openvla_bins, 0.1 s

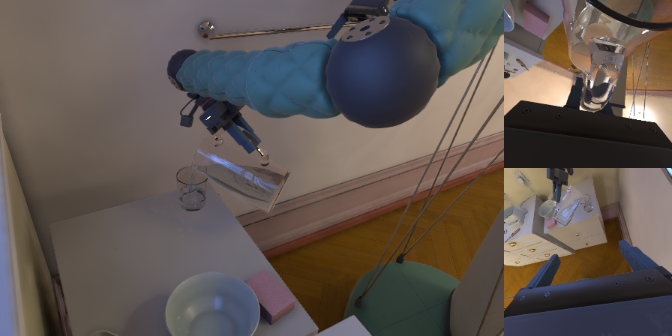R 262 -364 1092, -62 79 -6, -54 -37 76, 110. L 0 -54 869, 65 74 18, 37 -51 77, 21. Camera 684, 8 -82 -57

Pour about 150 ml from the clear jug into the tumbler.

128 128 128 128 128 128 255 127 128 128 128 129 127 1
